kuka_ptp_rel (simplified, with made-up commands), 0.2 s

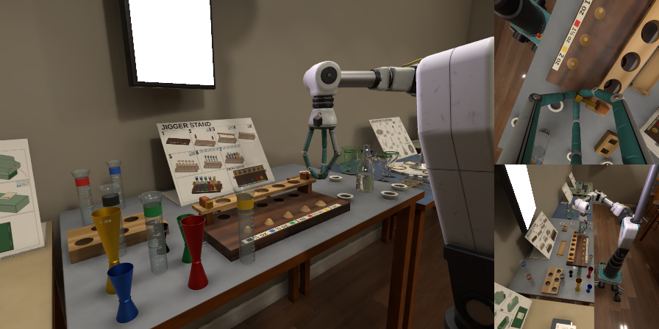R joints 109 40 -94 110 -80 91 -117, 463 -85 98, 0 -1 -100, 99 12 0, 11, tips 0 -8 200, 12 6 200, -12 6 200. Torso joints 251. Base. Camera -118 486 308, 86 -46 -21, -48 -88 -3

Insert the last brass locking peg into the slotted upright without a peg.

PTP_REL {A1 -0.52, A2 0.03, A3 -0.19, A4 0.10, A5 -0.55, A6 -0.37, A7 0.04}
GRIP(0.0)
